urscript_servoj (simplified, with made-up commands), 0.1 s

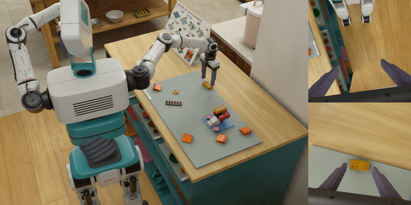R joints 94 37 111 57 74 73 -14, 300 -731 860, 0 0 -100, -98 -22 0, 77. L joints 128 6 -100 72 -53 97 -116, 440 -6 1171, 0 0 -100, 0 100 0, 128. Torso joints 370. Base. Camera -1179 69 2165, 71 -22 -67, -32 -95 -3
right: servoj([1.6338, 0.6455, 1.9305, 0.9928, 1.2994, 1.2695, -0.2370])
right: rq_move(101)
left: servoj([2.2283, 0.1059, -1.7450, 1.2483, -0.9219, 1.6933, -2.0172])
left: rq_move(0)
set_torso([0.370])
set_base([0.000, 0.000, 0.0000])

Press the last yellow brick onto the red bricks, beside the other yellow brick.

right: servoj([1.6280, 0.6481, 1.9368, 0.9910, 1.3031, 1.2635, -0.2398])
left: servoj([2.2283, 0.1050, -1.7450, 1.2475, -0.9219, 1.6937, -2.0173])
set_base([0.000, 0.000, 0.0001])
